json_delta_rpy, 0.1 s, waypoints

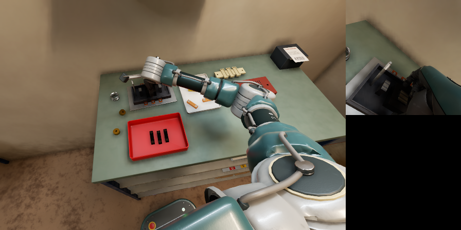R 620 -141 43, 0 1 -100, 99 -17 0, 38, tips 15 10 124, 15 82 126, 6 44 74, -10 40 66, -22 39 60. Base. Head -24 57. Camera 118 -32 605, 49 -22 -84, -41 -91 0

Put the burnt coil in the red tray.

{"arm": {"position": {"x": 0.4, "y": -0.4, "z": 0.0}, "rotation": {"roll": 0.2, "pitch": 0.4, "yaw": 0.0}, "grip": 0.14, "thumb": {"thumb_x": 0.0, "thumb_y": 6.0, "thumb_z": -0.9}, "index": {"index_x": 0.0, "index_y": -9.0, "index_z": 0.0}, "middle": {"middle_x": 0.0, "middle_y": 0.1, "middle_z": -0.4}, "little": {"little_x": 0.2, "little_y": 0.0, "little_z": 0.1}}, "base": {"forward": 0.1, "left": 0.0, "turn_left": 0.0}, "head": {"pan": 0.3, "tilt": -0.4}}
